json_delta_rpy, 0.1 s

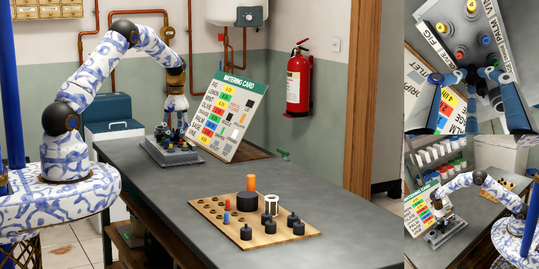R 527 286 80, 0 1 -100, -44 90 1, 22, tips 0 -17 146, 18 10 146, -17 10 146. Base. Camera -233 -1672 620, 39 89 -25, 91 -41 -2

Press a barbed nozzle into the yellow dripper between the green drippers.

{"arm": {"position": {"x": -0.3, "y": -0.1, "z": -3.8}, "grip": 0.05}}
